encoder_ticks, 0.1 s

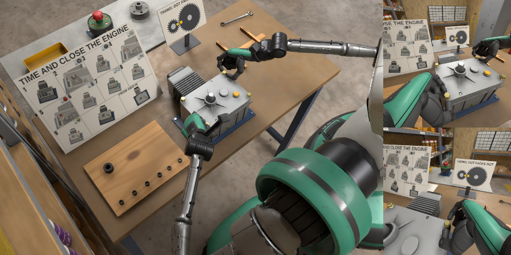R joints 36 47 -56 98 49 -38 57, 515 -95 1001, -1 57 -82, 100 0 -1, 11, tips 18 29 107, 17 66 107, 6 44 74, -10 40 66, -21 39 59. L joints 10 56 -42 123 32 -40 68, 389 87 1001, -2 -58 -82, -100 2 0, 11, tips 18 -28 106, 17 -66 108, 6 -43 74, -10 -40 66, -21 -39 60. Torso joints 437. Base. Camera 5 471 1926, 39 -32 -87, -63 -78 0
2463,2580,1410,3165,2610,1620,2701,11,18,29,107,17,66,107,6,44,74,-10,40,66,-21,39,59,2159,2682,1571,3451,2414,1596,2821,11,18,-28,106,17,-66,108,6,-43,74,-10,-40,66,-21,-39,60,437,0,0,2048

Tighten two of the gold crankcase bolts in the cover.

2547,2568,1363,3045,2989,1614,2258,11,18,29,107,17,66,107,6,43,74,-10,40,66,-21,39,59,2042,2572,1639,3507,2140,1440,3037,11,18,-28,106,17,-66,108,6,-43,74,-10,-40,66,-21,-39,60,436,0,0,2048
